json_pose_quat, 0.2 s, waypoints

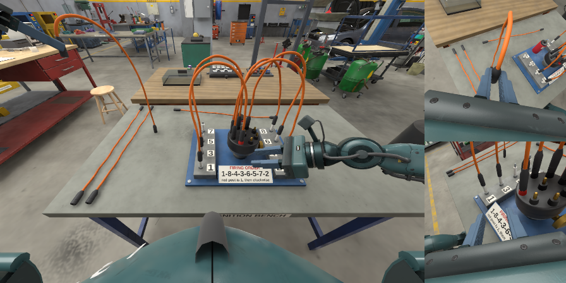R 385 -134 143, 35 79 -50, 91 -41 -1, 40. L 558 409 395, 56 -48 -67, -65 -76 1, 15. Base. Head 0 43. Camera 112 0 462, 73 0 -68, 0 -100 0
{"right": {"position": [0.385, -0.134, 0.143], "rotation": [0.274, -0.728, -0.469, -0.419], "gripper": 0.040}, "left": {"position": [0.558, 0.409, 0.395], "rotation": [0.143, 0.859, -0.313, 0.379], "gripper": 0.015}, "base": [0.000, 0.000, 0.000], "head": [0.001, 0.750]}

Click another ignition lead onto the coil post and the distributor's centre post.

{"right": {"position": [0.395, -0.104, 0.138], "rotation": [0.271, -0.730, -0.466, -0.421]}, "left": {"position": [0.518, 0.399, 0.395], "rotation": [0.143, 0.859, -0.314, 0.378], "gripper": 0.000}, "head": [-0.001, 0.750]}
